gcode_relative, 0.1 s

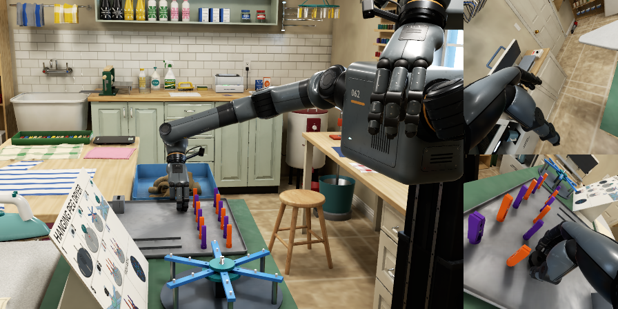R 434 -576 26, 0 0 -100, 19 98 0, 31, tips 17 22 124, 26 70 125, 6 68 125, -13 40 64. L 361 397 480, -1 0 -100, -73 -69 0, 96, tips 17 13 122, 29 -106 123, 6 -107 125, -18 -107 121. Base. Camera 808 1005 605, -31 -92 -24, -95 32 2

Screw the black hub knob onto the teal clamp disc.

T1 G91 G1 X4.9 Y6.2 Z12.1 A0.0 B0.0 C2.0 S15.5
T1 M100 (thumb) 0.0 1.2 0.1
T1 M100 (middle) 0.0 -1.0 0.0
